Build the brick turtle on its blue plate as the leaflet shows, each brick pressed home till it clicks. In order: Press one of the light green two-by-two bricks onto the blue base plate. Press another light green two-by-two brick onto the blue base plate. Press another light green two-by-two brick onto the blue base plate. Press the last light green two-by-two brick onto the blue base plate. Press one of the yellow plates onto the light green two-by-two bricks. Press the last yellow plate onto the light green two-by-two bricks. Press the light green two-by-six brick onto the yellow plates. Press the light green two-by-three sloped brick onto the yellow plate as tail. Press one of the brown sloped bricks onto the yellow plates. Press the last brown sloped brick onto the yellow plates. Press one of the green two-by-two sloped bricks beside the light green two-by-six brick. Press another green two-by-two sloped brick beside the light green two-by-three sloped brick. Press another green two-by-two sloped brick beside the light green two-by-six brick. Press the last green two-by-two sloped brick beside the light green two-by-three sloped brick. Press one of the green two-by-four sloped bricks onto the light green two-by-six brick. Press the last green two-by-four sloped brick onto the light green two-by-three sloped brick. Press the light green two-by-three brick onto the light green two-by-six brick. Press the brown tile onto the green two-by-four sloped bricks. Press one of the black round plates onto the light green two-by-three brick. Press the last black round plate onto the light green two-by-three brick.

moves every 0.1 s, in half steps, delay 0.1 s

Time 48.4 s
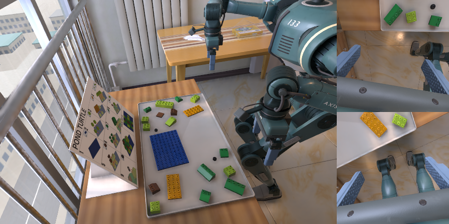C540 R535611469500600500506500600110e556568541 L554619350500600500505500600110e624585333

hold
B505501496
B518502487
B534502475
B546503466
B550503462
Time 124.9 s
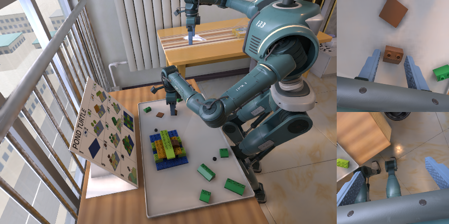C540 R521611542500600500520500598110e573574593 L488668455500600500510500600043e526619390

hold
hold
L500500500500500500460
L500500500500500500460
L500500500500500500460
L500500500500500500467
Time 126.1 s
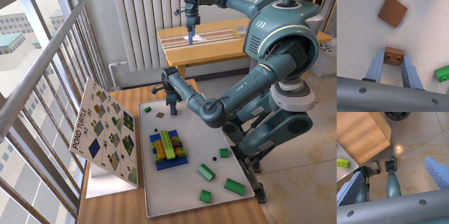C540 R521611542500600500520500598110e573574593 L488666455500600500521500598031e526617390

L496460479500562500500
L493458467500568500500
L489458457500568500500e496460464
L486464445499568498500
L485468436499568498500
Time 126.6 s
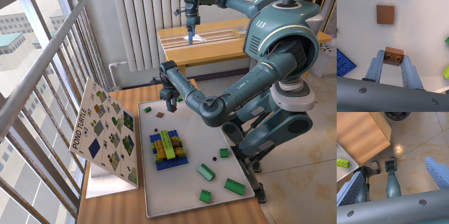C540 R521611542500600500520500598110e573574593 L486655445500600500573500569030e525608381

L484474432500570500500
L482478431500570500500
L482484431500570500500
L483488430500568500500
L482490428500568500500
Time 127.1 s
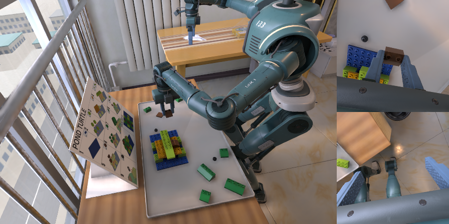C540 R521611542500600500520500598110e573574593 L482650429500600500598500518030e530602369

L481492426500570500500
L482496428500570500500
L483498430500570500500
L482500428498570501500
L483502430498570501500
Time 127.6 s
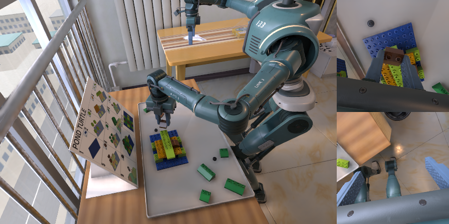C540 R521611542500600500520500598110e573574593 L477649407500600500587500450030e536598360

L485506436500570500500
L485510443500568500500
L487512454500570500500
L492514465500568500500e508490490
L495514477500554500500
